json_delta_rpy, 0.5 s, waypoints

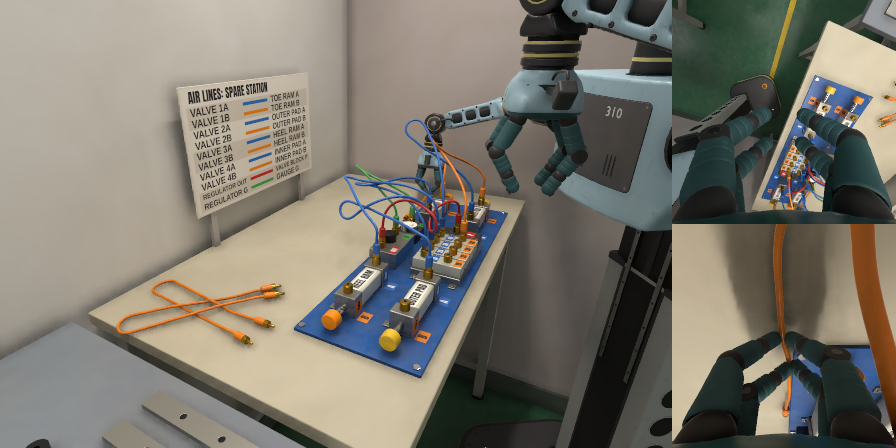R 228 -602 33, 10 15 -98, -83 56 0, 1, tips 19 -10 132, 19 8 132, -19 14 133, -19 3 128. L 345 200 331, 0 0 -100, 96 -28 0, 26, tips 18 21 131, 19 -21 131, -19 -21 131, -19 21 131. Base. Camera 627 688 495, -6 -91 -40, -100 8 -2

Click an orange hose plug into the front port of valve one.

{"right": {"position": {"x": 89.9, "y": -71.9, "z": -5.0}, "rotation": {"roll": -0.1, "pitch": -0.2, "yaw": -8.9}, "grip": 0.00, "thumb": {"thumb_x": 0.1, "thumb_y": 34.5, "thumb_z": -24.6}, "index": {"index_x": 0.0, "index_y": -46.8, "index_z": -43.4}, "middle": {"middle_x": 0.0, "middle_y": -50.1, "middle_z": -45.0}, "ring": {"ring_x": 0.0, "ring_y": 34.9, "ring_z": -35.9}}, "left": {"position": {"x": 1.0, "y": -1.1, "z": -0.7}, "rotation": {"roll": 0.0, "pitch": 0.2, "yaw": -0.1}, "index": {"index_x": 0.0, "index_y": -0.8, "index_z": 0.0}, "middle": {"middle_x": 0.0, "middle_y": 0.2, "middle_z": 0.0}, "ring": {"ring_x": 0.0, "ring_y": 0.2, "ring_z": 0.0}}, "base": {"forward": 0.0, "left": -0.1, "turn_left": 0.0}}
